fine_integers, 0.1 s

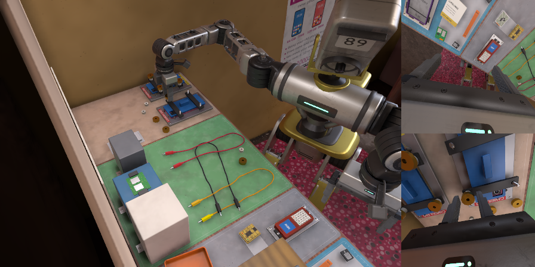R 182 -549 60, 0 0 -100, 39 92 0, 36. L 380 199 217, 0 0 -100, 0 -100 0, 110. Base. Camera 840 138 794, -55 -43 -71, -62 79 -1
18244,-54869,6012,6323,30767,-23,3593,38049,19948,21725,-31415,-1,0,11000,0,0,0

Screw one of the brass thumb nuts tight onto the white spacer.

18243,-54865,6016,12331,28892,-24,0,38051,19947,21734,-31414,-2,-7,11000,0,-1,1
